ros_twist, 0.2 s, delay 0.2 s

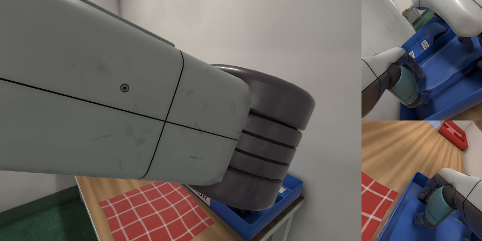R 688 122 36, 0 -12 -99, -1 99 -12, 40, tips 21 28 153, 30 88 154, 6 88 154. L 850 121 47, 11 -12 -99, 1 99 -12, 40, tips 21 -28 153, 30 -88 154, 6 -88 154. Base. Camera 283 -411 477, 54 76 -36, 82 -58 1

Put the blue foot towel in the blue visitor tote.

right_twist: {linear: {x: -0.001, y: 0.004, z: 0.004}, angular: {x: 0.01, y: 0.00, z: -0.01}}
right_gripper: {position: 0.040}
right_thumb: {thumb_x: 0.000, thumb_y: 0.000, thumb_z: 0.000}
right_index: {index_x: 0.000, index_y: 0.000, index_z: 0.000}
right_middle: {middle_x: 0.000, middle_y: 0.000, middle_z: 0.000}
left_twist: {linear: {x: 0.000, y: 0.007, z: 0.002}, angular: {x: 0.00, y: 0.00, z: 0.00}}
left_gripper: {position: 0.039}
left_thumb: {thumb_x: 0.000, thumb_y: 0.000, thumb_z: 0.000}
left_index: {index_x: 0.000, index_y: 0.000, index_z: 0.000}
left_middle: {middle_x: 0.000, middle_y: 0.000, middle_z: 0.000}
cmd_vel: {linear: {x: 0.000, y: 0.000}, angular: {z: 0.00}}
